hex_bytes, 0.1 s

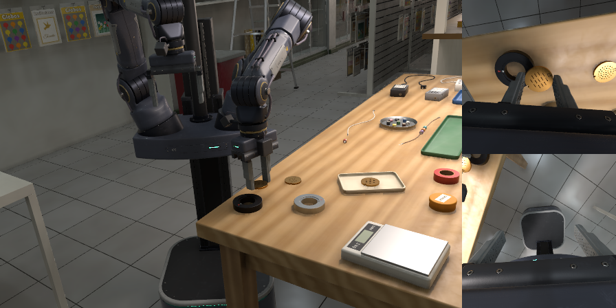R -161 258 1069, 0 100 0, -100 0 3, 110. L 29 443 931, 3 100 -3, 76 0 65, 44. Camera 495, -3 37 93, 100 9 0

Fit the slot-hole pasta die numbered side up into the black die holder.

8008008008008008000007F97B880980D8058EDA75
